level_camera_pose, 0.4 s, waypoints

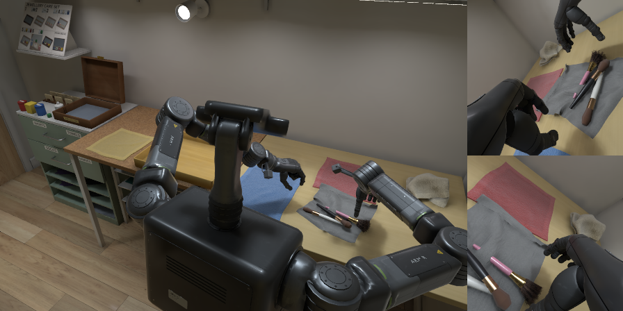R 443 753 854, 1 100 0, 60 0 80, 90, tips 15 -7 124, 21 96 125, 4 100 125, -12 99 121, -28 90 108. L 229 748 964, 34 94 6, -92 34 -18, 16, tips 15 -25 124, 15 -69 125, 6 -43 74, -10 -40 66, -22 -39 59. Base. Camera 1602, 0 54 84, 100 1 0
R611688464501600500560500580090t500500500i500500500m500500500r500500500l500500500 L557687491534594506408534482016t500500500i500500500m500500500r500500500l500500500 B500500500

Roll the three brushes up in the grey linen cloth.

R609690466502600502562497578054t500520500i500481500m500481500r500481500l500488501 Ll501500500
